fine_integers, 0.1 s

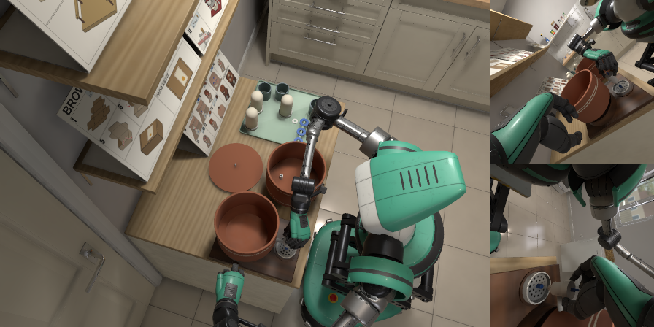R 363 129 133, 38 31 -87, -64 77 -1, 18, tips 14 23 124, 15 69 125, 7 43 72, -10 40 63, -21 39 57. L 500 332 246, 18 -25 -95, -3 97 -26, 24, tips 15 -27 124, 24 -66 126, 7 -66 125, -10 -41 66, -22 -39 60. Base. Camera 396 550 1556, 12 -42 -90, -96 -27 0
36297,12900,13288,-9100,24874,2284,1788,1436,2302,12397,1544,6859,12487,666,4320,7208,-1015,4028,6342,-2140,3923,5737,49960,33197,24597,-741,29353,-3842,2385,1529,-2732,12446,2416,-6626,12552,655,-6607,12528,-987,-4066,6634,-2153,-3865,5996,0,0,0

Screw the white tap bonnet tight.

36214,13006,13351,-4162,26000,985,288,1624,3360,12228,1644,5859,12287,666,4320,6908,-1015,4028,6042,-2040,4023,5437,49938,33203,24600,-741,29351,-3840,2445,1538,-2718,12448,2417,-6670,12554,669,-6676,12531,-990,-4068,6576,-2131,-3859,5997,-1,11,1
